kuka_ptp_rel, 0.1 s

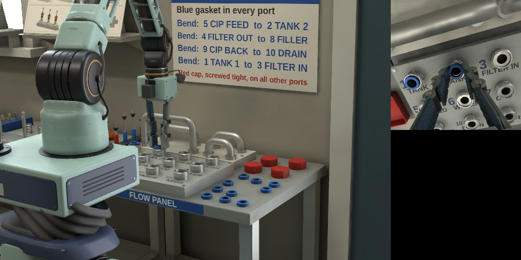R joints -15 39 4 100 -4 42 21, 513 157 73, 0 0 -100, 0 -100 0, 27. Torso joints 356. Base. Camera -890 -911 527, 81 54 -24, 55 -83 -2

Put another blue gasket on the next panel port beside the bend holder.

GRIP(0.0)
